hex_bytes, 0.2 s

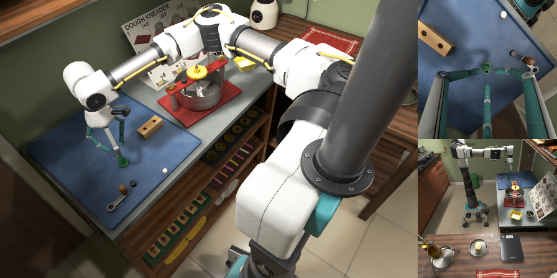R -348 740 570, -1 100 -1, -46 -1 -89, 40, tips 0 -26 199, 23 13 200, -23 13 200. Base. Camera 1677, -4 78 63, 100 5 0

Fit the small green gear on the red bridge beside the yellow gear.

8057FA85D800800800C44800800800800800800800800800800800800
